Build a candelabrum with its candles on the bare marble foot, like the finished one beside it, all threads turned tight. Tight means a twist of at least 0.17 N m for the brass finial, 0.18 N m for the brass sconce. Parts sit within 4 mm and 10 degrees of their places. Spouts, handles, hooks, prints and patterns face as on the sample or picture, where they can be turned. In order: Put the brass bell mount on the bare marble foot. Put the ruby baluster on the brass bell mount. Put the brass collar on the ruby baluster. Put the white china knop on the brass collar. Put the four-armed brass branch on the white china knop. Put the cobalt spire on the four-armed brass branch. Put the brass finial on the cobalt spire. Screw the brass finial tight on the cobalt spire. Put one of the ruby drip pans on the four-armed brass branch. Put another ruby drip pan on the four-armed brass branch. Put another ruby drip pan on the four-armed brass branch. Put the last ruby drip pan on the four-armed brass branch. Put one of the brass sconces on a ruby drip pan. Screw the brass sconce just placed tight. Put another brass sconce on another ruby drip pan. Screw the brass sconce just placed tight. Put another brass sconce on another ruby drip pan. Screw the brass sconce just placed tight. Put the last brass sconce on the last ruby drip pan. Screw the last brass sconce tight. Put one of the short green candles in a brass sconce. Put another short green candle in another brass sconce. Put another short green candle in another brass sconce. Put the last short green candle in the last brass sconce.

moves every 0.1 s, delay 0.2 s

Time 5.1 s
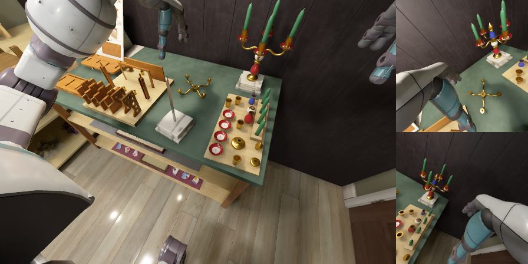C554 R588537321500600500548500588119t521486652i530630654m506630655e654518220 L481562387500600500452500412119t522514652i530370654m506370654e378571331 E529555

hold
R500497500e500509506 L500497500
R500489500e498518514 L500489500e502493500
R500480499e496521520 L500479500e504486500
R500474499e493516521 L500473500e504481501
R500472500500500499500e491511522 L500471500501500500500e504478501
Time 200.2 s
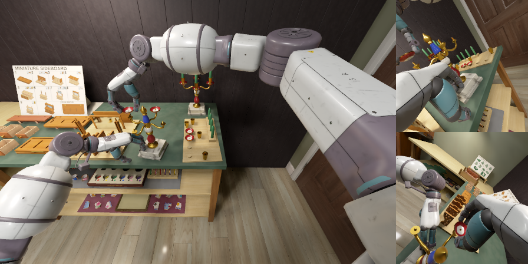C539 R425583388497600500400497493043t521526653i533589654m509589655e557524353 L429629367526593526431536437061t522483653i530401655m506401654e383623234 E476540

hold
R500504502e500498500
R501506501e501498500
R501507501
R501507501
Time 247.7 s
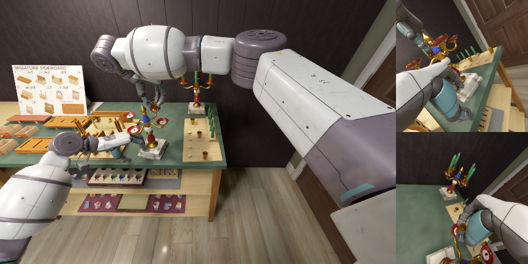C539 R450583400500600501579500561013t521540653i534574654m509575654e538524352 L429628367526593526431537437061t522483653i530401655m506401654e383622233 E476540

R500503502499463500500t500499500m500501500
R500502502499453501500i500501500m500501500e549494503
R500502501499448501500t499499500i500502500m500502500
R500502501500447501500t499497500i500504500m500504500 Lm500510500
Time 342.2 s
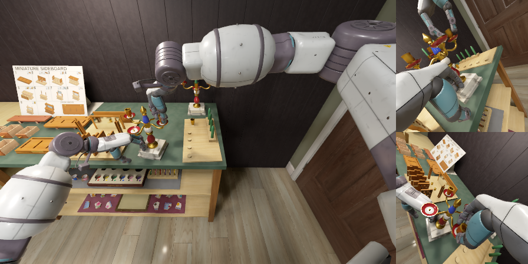C539 R464584375502600501439501579023t520536653i534579655m510580654e593520347 L429629367525593526431536437061t522483653i530401655m505401655e382623233 E476540

R499501504499463501500t501500500 L500516500m501507501
R499502504498464501500
R500502504498464501500
R499502503498463500500e489516506
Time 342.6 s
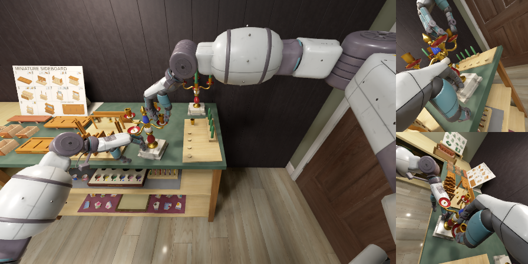C539 R464584375501600501407501536024t521536653i533580655m509581654e600525345 L429629367526593526431536437062t522483653i530401655m506401654e383623233 E476540

R499502503499462500500
R499501503499460500500
R499503502498461500500t500503500i500496500m500498500
R499502502498466499500t500504500i500495500m500496500e470512510
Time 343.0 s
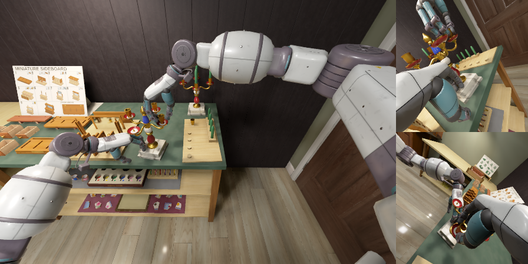C539 R464584375500600501401500484024t521536653i533580655m509581654e597532347 L428630367525593526431536437061t522483653i530401655m506401654e382623233 E476540

R498502502498476499500i500495500
R498500502499488499500t500504501i500498500m500496501 L501516500
R499500502499502499500t500499500i500500499m500496501
R499501502499516499500t500512496i499493498m500496498e513493496
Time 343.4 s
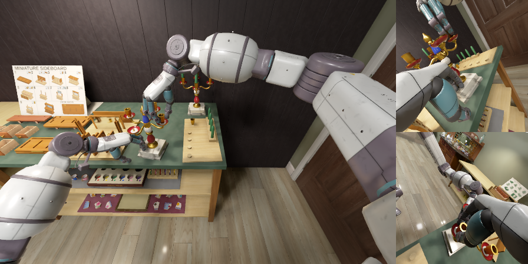C539 R464584375499600500416500446018t522538653i534576655m509577654e587537350 L429629367526593526431536437062t522483653i530401655m506401654e383622233 E476540

R500502502499528500500t502523491i498488496m499492495
R500501501500536500500t502524492m499492495 Lm500508501
R499501501500540500500t502520494m499493497e528480489
R498501501500539501500t503523492i498488496m500491496
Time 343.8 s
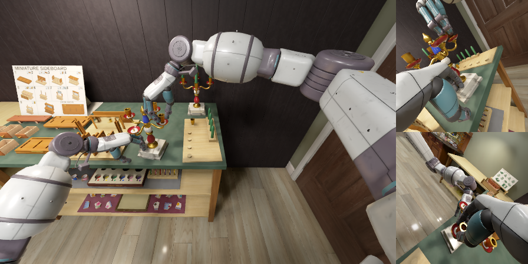C539 R464584375501600500407501463014t521540653i534575654m509574654e591535349 L429629367526593526431536437061t522483653i530401655m506401654e382623233 E476540

R498501501500538501500t504525491i498487496
R498501501500537501500t504524492
R498501501500537500500t504523492i498488496
R498501502500537500500t504522493m499492497
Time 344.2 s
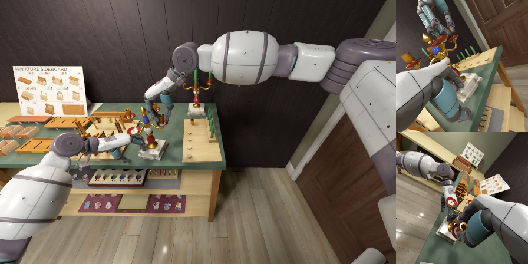C539 R464585375500600500402500522013t521541653i534574654m509574653e599528346 L428630367525593526431536437061t522483653i530401655m506401654e382623233 E476540

R498501501500538499500t504521493i498489497m499493497
R498501502500540499500i498490497
R498501502501543499500t504520493
R498501502501546499500t504519494m500494497e466487509
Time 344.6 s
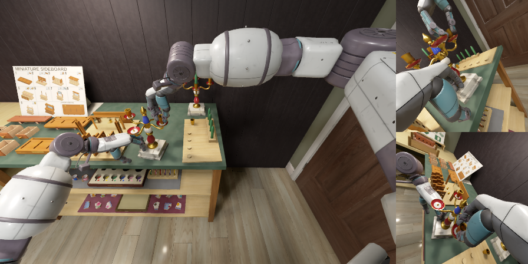C539 R464585375500600499427501568013t521541653i534574655m508574653e599523345 L428630367525593526431536437061t522483653i530401655m506401654e382623233 E476540

R498501502500550499500t504518494
R498501502500552498500i498491497m500494498e447487511
R497501502500552498500
R497501502500552498500e441492508
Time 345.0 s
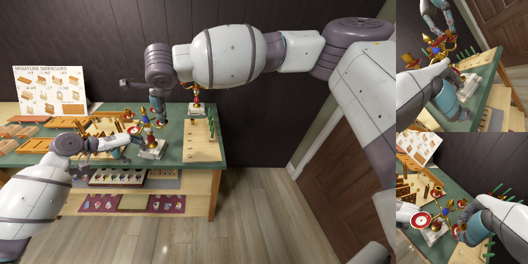C539 R464584375498600499483501599013t521541653i534574655m509574653e587519348 L429629367525593526431536437061t522483653i530401655m506401654e382623233 E476540

R498502502499551498500e440479502
R498502502499543497500t504517495e447466496
R498501502499533497500e458466493
R498501502499519498500
